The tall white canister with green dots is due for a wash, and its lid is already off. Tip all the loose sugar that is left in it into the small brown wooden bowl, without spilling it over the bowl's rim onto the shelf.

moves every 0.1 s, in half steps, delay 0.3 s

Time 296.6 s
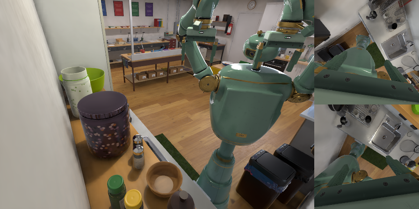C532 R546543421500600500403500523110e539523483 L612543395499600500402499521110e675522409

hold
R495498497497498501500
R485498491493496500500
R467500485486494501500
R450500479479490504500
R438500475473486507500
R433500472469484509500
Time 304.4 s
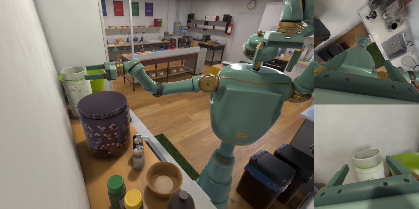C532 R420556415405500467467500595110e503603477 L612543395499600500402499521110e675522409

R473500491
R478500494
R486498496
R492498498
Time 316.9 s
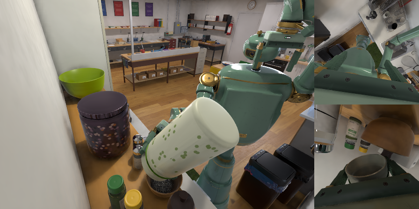C532 R503581316462500407578554468096e555632409 L612543395499600500402499521110e675522409

R504494500504500509500
R511492497507500516500
R516492493508500521500
R517492494511500528500
R520490493513498533500
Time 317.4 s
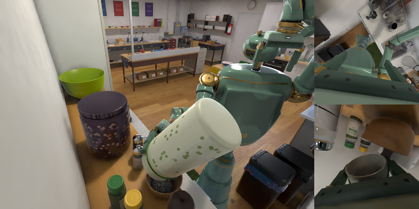C532 R504580316462500407575559470096e555632409 L612543395499600500402499521110e675522409

R520490493513498533500
R517490494511500532500
R516488496511500532500e480494507
R516486496513498533500e475490506
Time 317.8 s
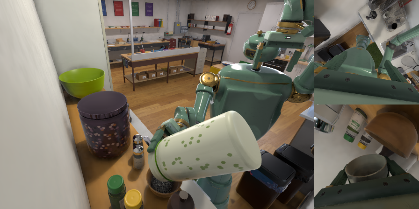C532 R508579314462500407559577476096e552631410 L612543395499600500402499521110e675522409

R517482494514498532500e480486502
R517478494514500532500
R518474497513500533500
R516470505511500532500
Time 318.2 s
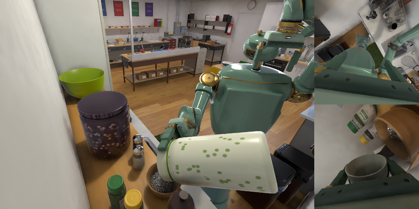C532 R512576312462500407536592485096e548629410 L612543395499600500402499521110e675522409

R500466531512502531500
R482466561514504532500
R468466584514506532500e448500536
R461466593515508530500e442498542
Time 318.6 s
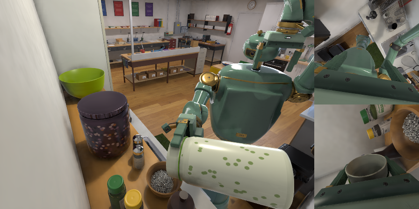C532 R515571312461500408511599495096e544626411 L613543395499600500402499521110e675522409

R457466595515508530500
R455466594513508529500
R455466594514510527500
R454468596514510527500
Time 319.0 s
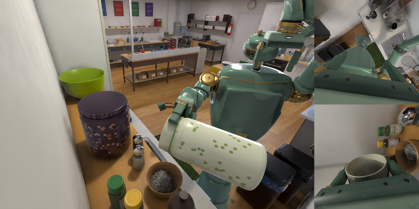C532 R509565328457500409488599506096e535626417 L612543395499600500402499521110e675522409

R454468596515510525500e446482559
R453468598515510525500
R450468598515510525500
R450470596514510523500
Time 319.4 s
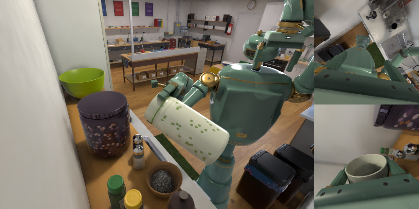C532 R500558349452500412466592518096e523624428 L612543395499600500402499521110e675522409

R451470594514510523500
R449470593516510524500
R444472593517512522500
R441472591517514522500
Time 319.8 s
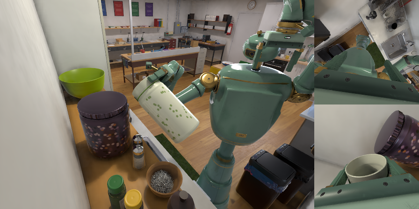C532 R488551373445500417449579534096e511618447 L612543395499600500402499521110e675522409

R434472586519514523500
R428474581519516523500
R424476573520518521500
R417478565520518521500
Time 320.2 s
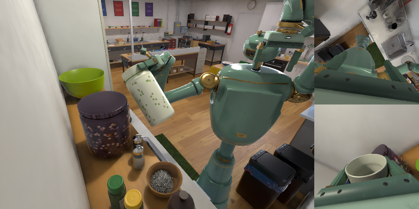C532 R475545393437500422439562549096e506614459 L612543395499600500402499521110e675522409

R409482550521520520500
R401486536521522520500
R395490523520524517500
R395496512520524514500
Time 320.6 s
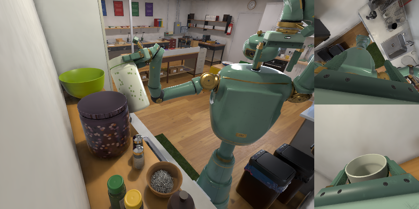C532 R457540408427500431438542566096e504609465 L612543395499600500402499521110e675522409

R400504500518524513500
R407512496516522512500
R420520494515520509500
R429526495515520507500
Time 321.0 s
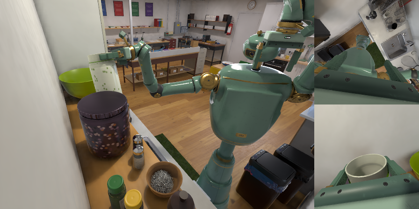C532 R434539412416501445447522582096e502600470 L612543395499600500402499521110e675522409

R440534499513518505500
R454538503513514505500
R469540500510510503500
R482540503505508503500
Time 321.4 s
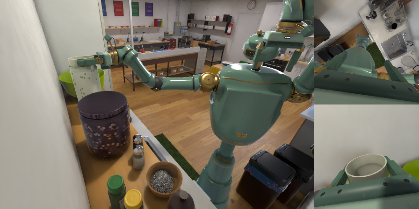C532 R417543411409501458458510590096e502593473 L612543395499600500402499521110e675522409

R491536504503504502500
R498526503502502501500
R502518501
R502512501
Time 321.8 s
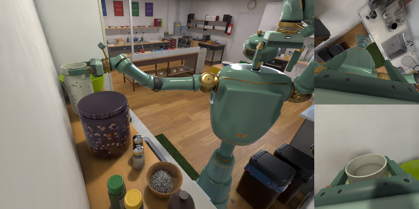C532 R409552411406500466466502594096e502595472 L612543395499600500402499521110e675522409

R503506499502500501500
hold
hold
hold
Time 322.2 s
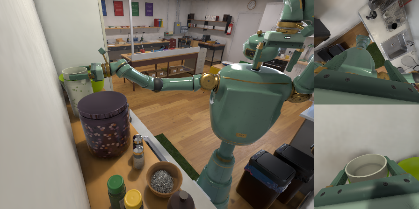C532 R409556412406499467467501594096e502597474 L613543395499600500402499521110e675522409

R497506501501500498515
hold
hold
hold
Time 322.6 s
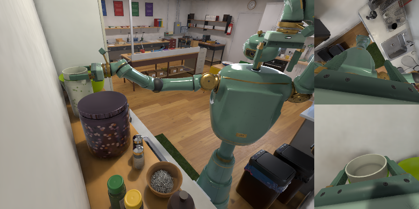C532 R409556411406500467467500594101e502597473 L613543395499600500402499521110e675522409

R504498500
R509498501
R514500504
R525500508
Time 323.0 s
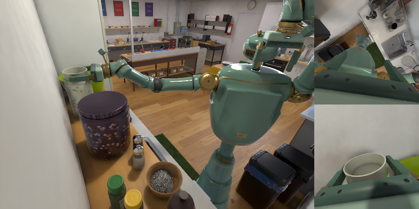C532 R408557412406500467467500594110e502597474 L612543395499600500402499521110e675522409

R535498512
R548498517
R559498522
R572498527
